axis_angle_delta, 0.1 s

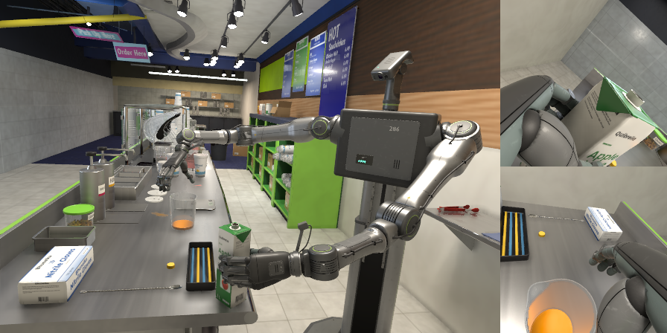R 529 -734 188, -4 24 -97, 99 13 -1, 114, tips 18 -30 137, 25 141 137, 4 142 138, -15 142 134, -34 139 110. L 794 -208 138, -15 -96 -24, -99 16 0, 61, tips 18 -17 148, 25 -95 149, 5 -96 149, -14 -96 145, -33 -106 130. Camera 1430 272 559, -80 -56 -19, -58 81 6

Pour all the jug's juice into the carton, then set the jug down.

right position: -0.1 0.4 -1.4; thumb: 0.0 0.1 0.1; index: 0.0 -0.1 0.1; middle: 0.0 -0.1 0.0; ring: 0.0 0.0 0.0; little: 0.0 -0.1 0.1
left position: 0.0 0.0 0.0; rotation: -0.24 0.97 0.06 0.1; gripper: 4.7; thumb: 0.3 -3.4 -0.7; index: -0.1 1.9 -0.3; middle: 0.0 1.0 -0.2; ring: 0.0 0.4 -0.1; little: 0.0 -0.1 0.0
